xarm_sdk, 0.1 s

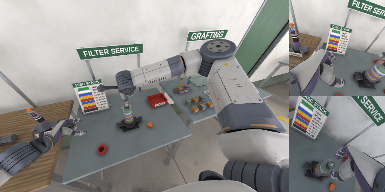R 557 -67 249, -1 0 -100, 99 -13 -1, 47, tips 15 16 124, 24 78 125, 7 78 126, -10 40 66, -22 39 60. L 509 189 190, 26 -72 -64, -94 -33 0, 50, tips 15 -2 124, 15 -92 125, 6 -43 74, -10 -40 66, -22 -39 59. Base. Camera 130 -27 648, 71 -26 -65, -34 -94 0
right.set_servo_cartesian([557.2, -66.6, 248.7, -179.5, 0.3, 82.6])
right.set_gripper_position(415)
right.move_thumb(14.6, 15.7, 124.4)
right.move_index(24.0, 77.5, 125.2)
right.move_middle(6.5, 77.5, 125.6)
right.move_ring(-10.2, 40.4, 66.0)
right.move_little(-21.7, 39.4, 59.7)
left.set_servo_cartesian([508.8, 189.2, 190.1, 179.9, -50.0, -70.5])
left.set_gripper_position(444)
left.move_thumb(15.3, -2.4, 124.4)
left.move_index(15.0, -91.5, 124.9)
left.move_middle(6.0, -43.4, 74.2)
left.move_ring(-10.1, -40.0, 66.2)
left.move_little(-21.6, -38.5, 59.4)
base.move(0.0, 0.0, 0.0)

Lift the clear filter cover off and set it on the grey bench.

right.set_servo_cartesian([557.7, -66.0, 221.4, -179.8, 0.0, 82.6])
right.set_gripper_position(416)
right.move_thumb(14.9, 15.6, 124.1)
right.move_index(24.1, 77.7, 125.2)
right.move_middle(6.5, 77.7, 125.2)
right.move_ring(-10.3, 40.3, 66.2)
right.move_little(-21.2, 39.6, 59.4)
left.set_servo_cartesian([508.6, 188.4, 190.2, 180.0, -50.0, -70.5])
left.move_thumb(15.3, -2.3, 124.4)
left.move_index(15.4, -91.5, 125.1)
left.move_middle(6.0, -43.4, 74.9)
left.move_ring(-10.2, -40.1, 66.5)
left.move_little(-21.3, -38.5, 59.4)
base.move(0.0, -0.1, 0.0)
